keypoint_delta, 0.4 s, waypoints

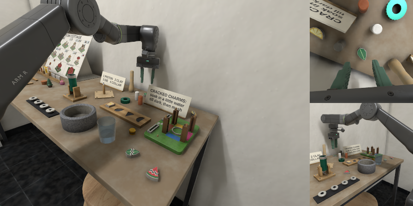R -21 226 744, 0 100 0, -100 0 8, 42. Base. Camera 1114, 4 43 90, 100 -9 0

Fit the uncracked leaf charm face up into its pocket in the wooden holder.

R499571501 B500500500
